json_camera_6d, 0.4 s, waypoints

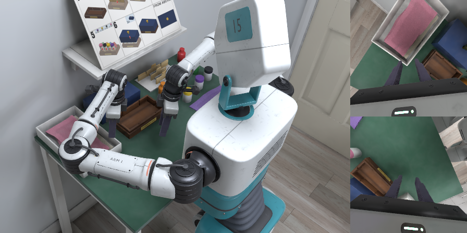R -47 44 1472, -20 70 69, 6 71 -70, 46. L -235 47 1449, -16 64 75, -5 -77 64, 44. Base. Camera 1194, 8 -71 -70
{"right": {"position": [-0.047, 0.044, 1.472], "rotation": [0.977, 0.102, 0.187, 0.060, 0.711, -0.701], "gripper": 0.046}, "left": {"position": [-0.235, 0.047, 1.449], "rotation": [-0.986, -0.063, -0.157, -0.052, -0.769, 0.637], "gripper": 0.044}, "base": [0.000, 0.000, 0.000]}

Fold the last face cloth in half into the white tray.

{"right": {"position": [0.008, 0.004, 1.528], "rotation": [0.874, -0.263, 0.408, 0.473, 0.650, -0.595], "gripper": 0.046}, "left": {"position": [-0.155, 0.056, 1.458], "rotation": [-0.873, 0.281, -0.398, -0.476, -0.668, 0.573], "gripper": 0.047}, "base": [0.000, 0.000, 0.000]}
